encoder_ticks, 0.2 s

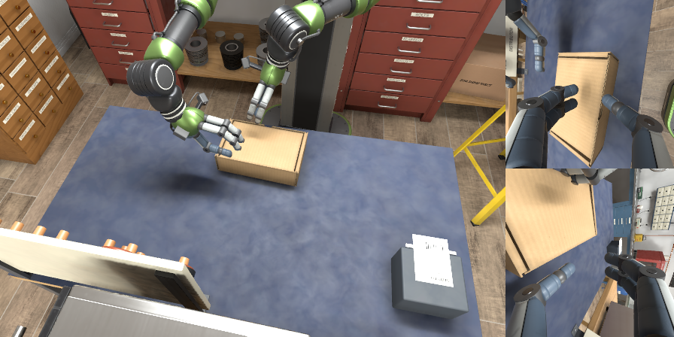R joints 4 26 57 20 -84 -93, 625 -105 132, 4 86 -51, 3 51 86, 43, tips 0 -30 146, 12 30 147, -12 30 147. L joints -36 5 90 14 -91 31, 483 -81 104, 55 -25 -79, -83 -6 -56, 35, tips 0 27 145, 12 -25 146, -12 -25 147. Torso joints 782. Base. Camera 1080 101 764, -53 -18 -83, -27 96 -4
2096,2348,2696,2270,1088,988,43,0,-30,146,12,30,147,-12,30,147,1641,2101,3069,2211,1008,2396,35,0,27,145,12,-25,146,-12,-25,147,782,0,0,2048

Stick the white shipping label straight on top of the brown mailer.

2122,2332,2718,2336,987,1219,21,0,-18,146,12,18,147,-12,16,147,1692,2021,3174,2157,1047,2365,29,0,22,144,12,-23,146,-12,-21,146,782,0,0,2048
